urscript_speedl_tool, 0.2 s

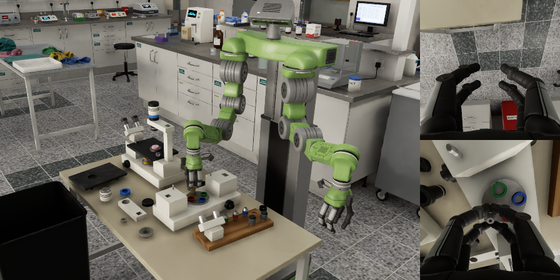R -59 867 1538, -1 100 0, 31 0 -95, 0, tips 19 -6 147, 18 7 146, -18 7 147, -18 -6 146. L 436 798 1154, 0 100 0, 85 0 53, 35, tips 18 25 147, 18 -25 147, -18 -25 147, -18 25 147. Base. Camera 976, 1 39 92, 100 -2 0

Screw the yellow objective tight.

speedl(in_tool([-0.002, 0.013, -0.001, -0.02, 0.02, 2.16]), a=5) # right
rq_move(255) # right
set_thumb([0.000, -0.005, -0.001]) # right
set_index([0.000, 0.005, 0.005]) # right
set_middle([0.000, 0.000, 0.000]) # right
set_ring([0.000, 0.000, 0.000]) # right
speedl(in_tool([0.000, 0.000, 0.000, 0.00, 0.00, 0.00]), a=5) # left
rq_move(185) # left
set_thumb([0.000, 0.000, 0.000]) # left
set_index([0.000, 0.000, 0.000]) # left
set_middle([0.000, 0.000, 0.000]) # left
set_ring([0.000, 0.000, 0.000]) # left
set_base([0.000, 0.000, 0.00])
